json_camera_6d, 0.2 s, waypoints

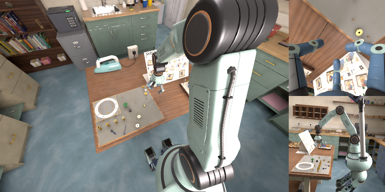R 87 -56 719, 1 57 82, -54 -69 49, 49, tips 0 -40 142, 24 14 133, -25 14 134. Base. Head -24 55. Camera 679, 0 -57 -82
{"arm": {"position": [0.087, -0.056, 0.719], "rotation": [-0.843, 0.450, -0.296, -0.538, -0.689, 0.486], "gripper": 0.049, "thumb": [0.000, -0.040, 0.142], "index": [0.024, 0.014, 0.133], "middle": [-0.025, 0.014, 0.134]}, "base": [0.000, 0.000, 0.000], "head": [-0.420, 0.960]}

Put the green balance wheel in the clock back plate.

{"arm": {"position": [0.028, -0.032, 0.713], "rotation": [-0.843, 0.445, -0.303, -0.538, -0.689, 0.485], "gripper": 0.033, "thumb": [0.000, -0.027, 0.132], "index": [0.019, 0.010, 0.132], "middle": [-0.019, 0.011, 0.132]}, "base": [0.000, 0.000, 0.000], "head": [-0.418, 0.958]}
